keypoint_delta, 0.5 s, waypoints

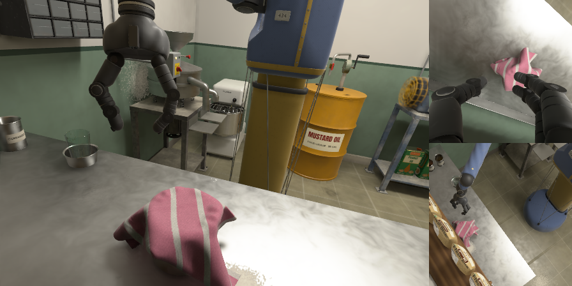R -128 163 413, 4 97 -24, 99 1 17, 53, tips 0 -38 177, 15 37 178, -15 37 178. Camera 1288, 4 43 90, 100 -9 0

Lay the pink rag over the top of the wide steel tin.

done
